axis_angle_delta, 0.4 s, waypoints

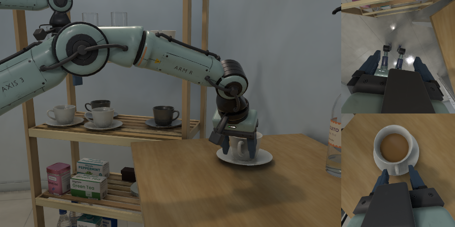R 487 -516 52, 52 9 -85, 17 -99 0, 57. L 363 -10 205, 0 0 -100, 0 -100 0, 94. Camera -253 -827 320, 80 56 -22, 58 -82 0

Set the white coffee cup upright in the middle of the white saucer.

right position: -3.0 -0.4 5.0; rotation: 0.52 -0.86 0.04 0.7; gripper: 9.4
left position: 0.0 0.0 0.0
